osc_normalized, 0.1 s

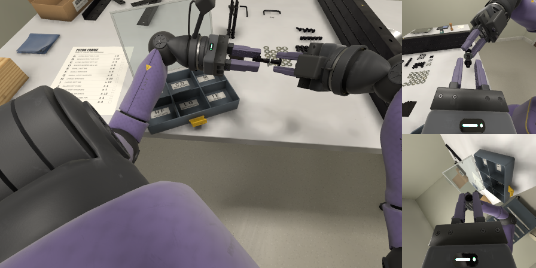R 427 193 165, 6 90 -43, -44 -36 -82, 14. L 394 236 163, 63 -77 -1, -76 -62 -19, 22. Camera 110 56 404, 34 41 -85, 76 -65 0

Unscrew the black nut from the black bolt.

[0.000, 0.000, 0.000, 0.000, 0.000, 0.000, 1.00, 0.000, 0.000, 0.000, 0.223, -0.258, -0.002, 0.35]
